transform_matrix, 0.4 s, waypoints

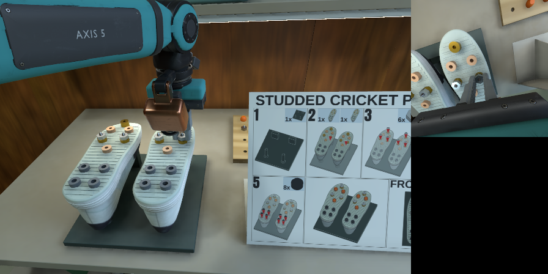R 413 -305 162, 0 0 -100, -36 -93 0, 17. Base. Camera -83 -265 478, 82 -15 -55, -21 -98 -5
matrix: 0.934 -0.357 -0.001 0.413 -0.357 -0.934 -0.004 -0.305 0.000 0.004 -1.000 0.162; gripper: 0.017
base: 0.000 0.000 0.000

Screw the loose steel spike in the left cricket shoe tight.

matrix: 0.912 0.411 0.000 0.414 0.411 -0.912 -0.002 -0.305 -0.001 0.002 -1.000 0.164; gripper: 0.032
